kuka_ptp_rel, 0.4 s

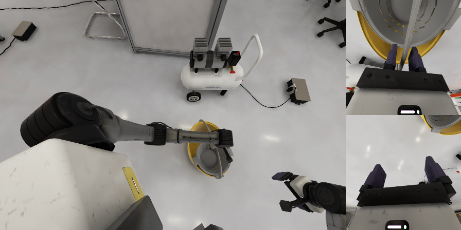R joints 57 44 -66 97 67 -92 47, 531 -253 586, 0 0 -100, 0 100 0, 94. L joints 20 -1 -35 76 10 -93 107, 461 27 376, 0 0 -100, -95 30 0, 30. Torso joints 48. Base. Camera 189 48 1172, 19 31 -93, 86 -51 0

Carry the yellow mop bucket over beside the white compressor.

R: PTP_REL {A1 0.06, A2 -0.02, A3 0.02, A4 -0.02, A5 0.03, A6 -0.05, A7 -0.01}
L: PTP_REL {A1 1.08, A2 0.85, A3 0.03, A4 9.33, A5 1.54, A6 -9.49, A7 1.62}
L: GRIP(77.4)
